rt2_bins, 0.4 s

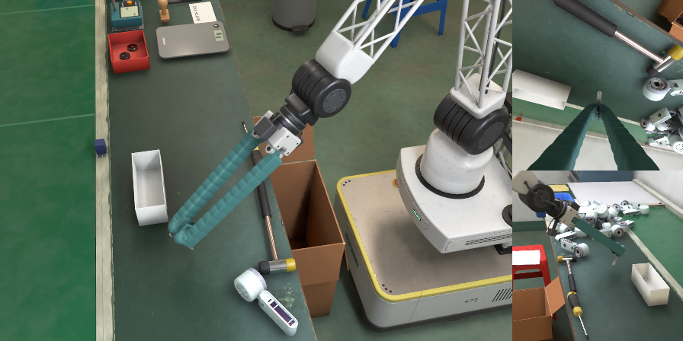R 879 291 87, 74 26 -62, -33 94 0, 4. Camera 871 995 1034, -14 -66 -74, -98 19 1

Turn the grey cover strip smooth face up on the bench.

0 128 130 125 144 77 108 251
